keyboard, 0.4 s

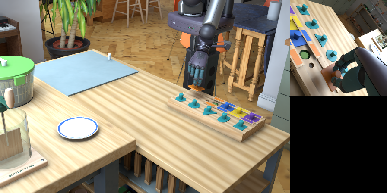R 264 648 1416, -10 99 -8, -30 -11 -95, 12, tips 15 33 124, 24 59 125, 6 61 125, -10 43 56, -22 42 51. Base. Camera 751, 2 46 89, 100 -4 0

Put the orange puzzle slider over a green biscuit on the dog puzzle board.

> d12 f22 s6 q1 x12
